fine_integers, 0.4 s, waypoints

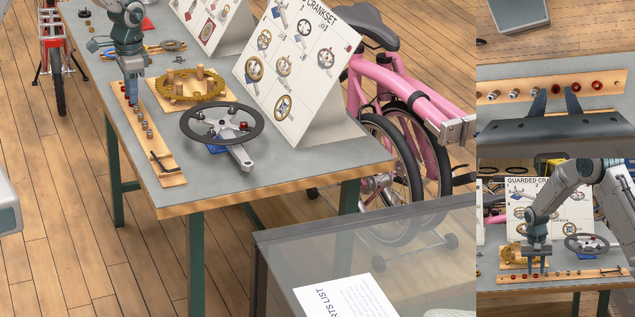R 540 195 36, 0 0 -100, 14 99 0, 33. Base. Camera -69 -1473 985, 40 74 -54, 88 -47 1
53990,19500,3602,-2156,-31334,8,3273,0,0,0

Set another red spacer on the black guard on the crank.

53949,19492,1931,-2156,-31343,-4,3273,1,0,1
